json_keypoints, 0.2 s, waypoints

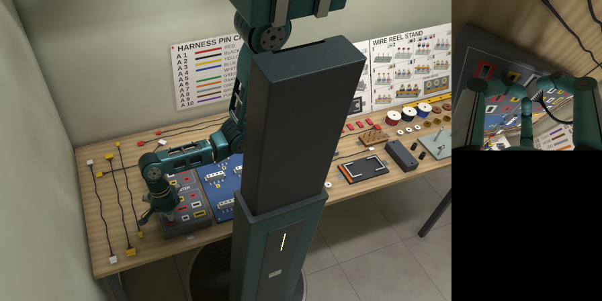R 109 275 837, 41 -11 -91, 91 4 41, 23, tips 0 -10 130, 22 13 139, -21 12 138. Base. Camera -635 385 1924, 61 -26 -75, -37 -93 2
{"arm": {"points": [60.1, 288.0, 946.0, 89.4, 274.0, 828.5, 128.7, 275.5, 846.0], "thumb": [0.0, -10.0, 129.6], "index": [22.1, 12.7, 138.8], "middle": [-20.8, 12.0, 138.3]}, "base": [0.0, 0.0, 0.000]}

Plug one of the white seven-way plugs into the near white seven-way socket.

{"arm": {"points": [61.3, 288.9, 945.9, 97.4, 275.1, 831.4, 123.1, 276.1, 842.9], "thumb": [0.0, -10.1, 129.8], "index": [-2.5, -1.6, 119.8], "middle": [3.0, -1.3, 120.0]}, "base": [0.0, 0.0, -0.001]}
